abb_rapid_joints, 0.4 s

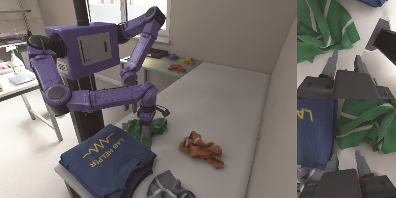R joints 60 21 107 81 -82 -111 -109, 529 -66 884, 0 0 -100, -35 94 0, 45. L joints 117 3 43 117 -68 -46 28, 337 22 881, 0 0 -100, -99 -14 0, 44. Torso joints 818. Base. Camera 901 -549 1416, -52 69 -50, 79 61 0
T_ROB_R: MoveAbsJ [60.2,21.4,107.4,81.1,-81.9,-110.9,-109.2], vmax, fine, tool0;
T_ROB_R: g_MoveTo 44.5;
T_ROB_L: MoveAbsJ [116.6,2.9,43.3,117.1,-68.0,-46.5,28.4], vmax, fine, tool0;
T_ROB_L: g_MoveTo 44.4;
Set_torso [817.7];
Set_base [0.0,0.0,0.0];

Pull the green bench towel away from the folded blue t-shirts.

T_ROB_R: MoveAbsJ [56.2,19.2,107.6,76.5,-88.7,-105.5,-131.1], vmax, fine, tool0;
T_ROB_L: MoveAbsJ [109.2,-4.7,42.6,110.0,-72.2,-44.5,28.1], vmax, fine, tool0;
